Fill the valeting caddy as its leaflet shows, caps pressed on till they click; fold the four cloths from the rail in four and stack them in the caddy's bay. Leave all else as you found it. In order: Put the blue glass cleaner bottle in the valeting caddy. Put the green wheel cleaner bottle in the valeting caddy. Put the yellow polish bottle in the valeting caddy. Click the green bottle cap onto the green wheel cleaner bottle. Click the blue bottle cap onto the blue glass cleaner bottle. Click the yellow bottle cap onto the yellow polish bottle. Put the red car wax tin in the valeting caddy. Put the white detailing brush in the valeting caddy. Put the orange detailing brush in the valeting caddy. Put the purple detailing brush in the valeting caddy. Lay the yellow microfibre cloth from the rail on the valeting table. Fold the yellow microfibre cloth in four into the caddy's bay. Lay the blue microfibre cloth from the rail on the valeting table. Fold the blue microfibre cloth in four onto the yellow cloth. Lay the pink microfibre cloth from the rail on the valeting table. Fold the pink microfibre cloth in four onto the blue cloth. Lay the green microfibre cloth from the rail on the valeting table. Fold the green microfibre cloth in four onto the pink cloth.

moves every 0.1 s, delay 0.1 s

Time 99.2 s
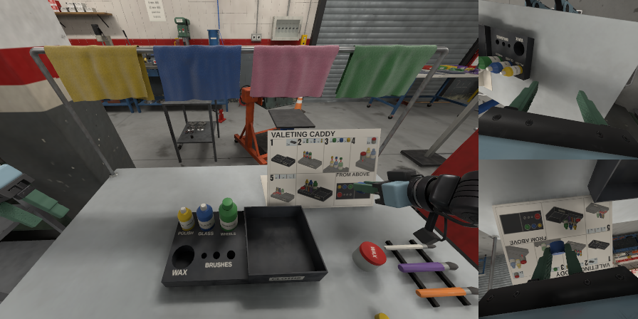C538 R588585330484565575402500479025e648548231 L398582302537593502407537496075e357547227

B498531499
B498529499
B498526500
B498524500
B498521500
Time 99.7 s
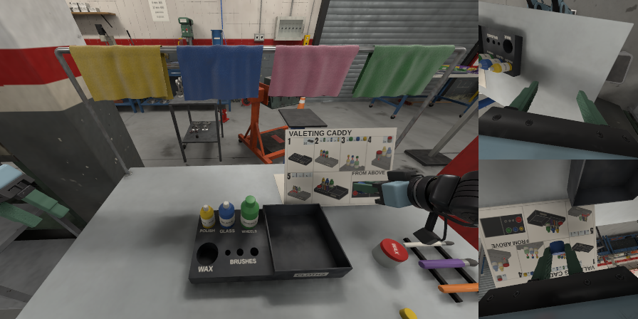C538 R588585330484565575402500479025e648548231 L398582302537593502407538496075e357547227

B499518500
B499516500
B499513500
B499509500
B499506500
